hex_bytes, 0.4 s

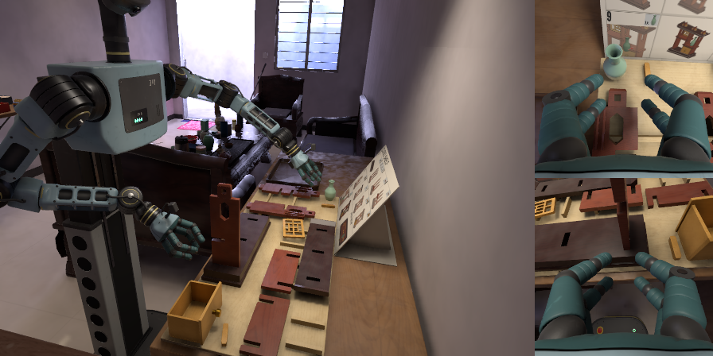R -192 548 778, 80 58 -15, -25 10 -96, 27, tips 19 -22 131, 19 22 131, -19 22 131, -19 -23 131. L 217 524 1254, 66 73 -19, -22 -5 -97, 49, tips 19 33 131, 19 -33 131, -19 -32 131, -19 32 131. Base. Camera 628, 1 39 92, 100 -3 0

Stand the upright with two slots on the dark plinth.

8017FC804800800800C168008008008008008008008008008008008007F37D681F8177FA83B901800800800800800800800800800800800800800800800
